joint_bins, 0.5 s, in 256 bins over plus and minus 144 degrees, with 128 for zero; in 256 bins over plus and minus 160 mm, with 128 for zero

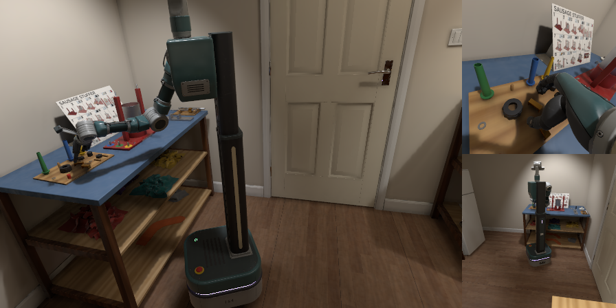R joints 27 11 -34 83 -29 -93 112, 621 -175 830, 45 -8 -89, 17 -97 17, 64, tips 15 7 124, 24 86 125, 6 86 125, -10 40 66, -21 39 60. Torso joints 738. Base. Camera 89 1136 1349, -15 -89 -43, -98 19 -7

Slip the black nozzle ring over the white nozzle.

133 123 133 119 131 129 131 170 128 128 128 128 128 128 128 128 128 128 128 128 128 128 128 128 128 128 128
